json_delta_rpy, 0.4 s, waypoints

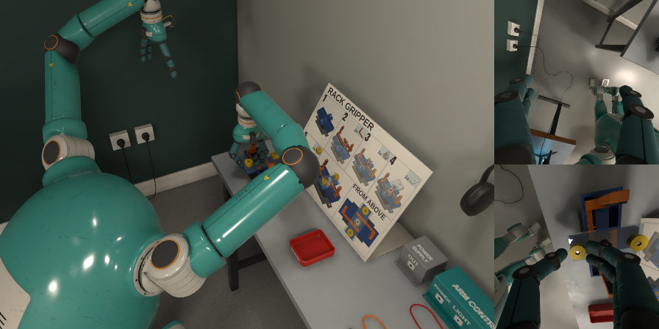R 519 -14 87, -1 0 -100, 90 -44 -1, 27, tips 0 -23 146, 12 22 147, -12 22 147. L 491 360 270, 0 0 -100, 0 -100 0, 126, tips 0 75 145, 12 -74 147, -12 -74 147. Base. Camera -137 -699 946, 51 53 -68, 72 -69 0

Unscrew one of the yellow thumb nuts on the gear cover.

{"right": {"position": {"x": 1.0, "y": 1.5, "z": -0.1}, "rotation": {"roll": 0.0, "pitch": 0.0, "yaw": -50.8}, "thumb": {"thumb_x": 0.0, "thumb_y": 0.1, "thumb_z": 0.1}, "index": {"index_x": 0.0, "index_y": -0.6, "index_z": 0.1}, "middle": {"middle_x": 0.0, "middle_y": 0.1, "middle_z": -0.1}}, "left": {"position": {"x": 0.0, "y": 0.0, "z": 0.2}}, "base": {"forward": -0.2, "left": -0.1, "turn_left": 0.0}}
